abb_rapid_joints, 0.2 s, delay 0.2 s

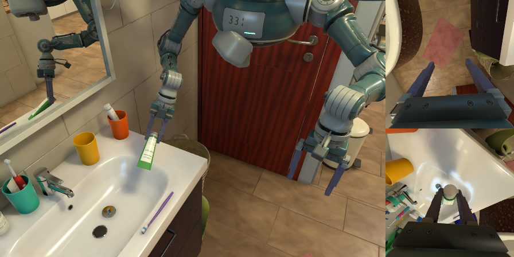R joints -1 33 -32 109 4 -77 13, 313 -237 107, 40 -18 -90, -38 86 -34, 33. L joints 48 49 -44 83 -117 94 18, 389 300 239, 6 -4 -100, -6 -100 3, 80. Torso joints 767. Camera 922 266 778, -68 -37 -63, -48 88 -1
T_ROB_R: MoveAbsJ [-1.2,33.4,-32.0,109.4,4.0,-77.0,12.8], vmax, fine, tool0;
T_ROB_R: g_MoveTo 32.6;
T_ROB_L: MoveAbsJ [48.4,48.7,-43.6,83.0,-116.9,94.0,18.0], vmax, fine, tool0;
T_ROB_L: g_MoveTo 80.0;
Set_torso [767.1];

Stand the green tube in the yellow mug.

T_ROB_R: MoveAbsJ [13.3,41.5,-34.2,106.9,13.1,-89.4,-8.1], vmax, fine, tool0;
T_ROB_R: g_MoveTo 26.8;
T_ROB_L: MoveAbsJ [48.5,48.7,-43.7,82.9,-116.9,94.0,18.0], vmax, fine, tool0;
